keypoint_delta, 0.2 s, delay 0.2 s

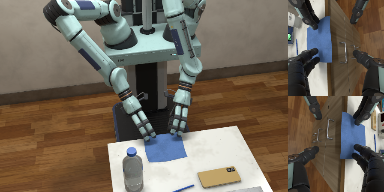R -17 1078 1109, 47 75 -46, 13 -58 -81, 104, tips 0 -64 177, 15 64 178, -15 63 179. L 97 1077 1129, -29 75 -59, -14 58 81, 104, tips 0 64 177, 15 -63 178, -15 -63 178. Camera 1893, -2 62 79, 100 3 0

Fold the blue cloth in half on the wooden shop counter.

R502503467503493480499492501t500503500i500494500m500494500 L509504469502493478499490500t500497500i500507500m500506500
